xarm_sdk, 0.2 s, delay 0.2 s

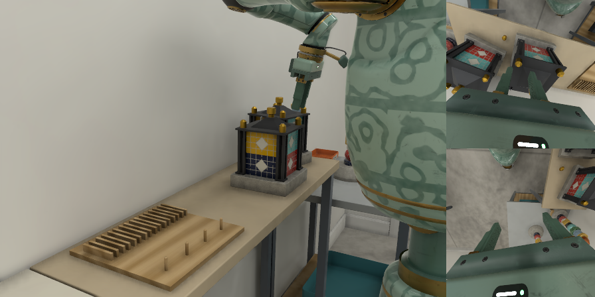R 377 -320 329, 1 0 -100, 73 69 1, 88. L 449 -52 218, 18 10 -98, -49 87 0, 34. Base. Camera -383 701 379, 82 -51 -25, -53 -85 0
right.set_servo_cartesian([377.2, -320.2, 328.8, 179.7, 0.2, 133.4])
right.set_gripper_position(682)
left.set_servo_cartesian([449.0, -51.5, 217.6, -179.9, 11.6, -150.8])
left.set_gripper_position(261)
base.move(0.0, 0.0, 0.0)

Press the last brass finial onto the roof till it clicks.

right.set_servo_cartesian([411.1, -262.8, 244.0, 179.3, 0.6, 142.4])
left.set_servo_cartesian([437.8, 30.7, 244.4, -179.5, 9.1, -142.2])
